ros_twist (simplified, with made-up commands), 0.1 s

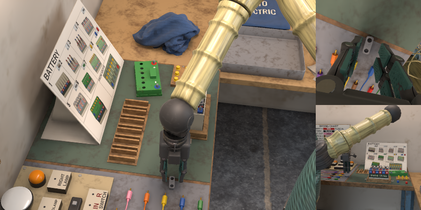R 523 -2 61, 0 -1 -100, -86 -51 0, 34. Camera 124 715 1133, 38 -60 -70, -83 -55 2

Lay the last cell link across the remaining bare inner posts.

twist: {linear: {x: 0.001, y: 0.008, z: -0.053}, angular: {x: 0.00, y: 0.00, z: 0.00}}
gripper: {position: 0.022}
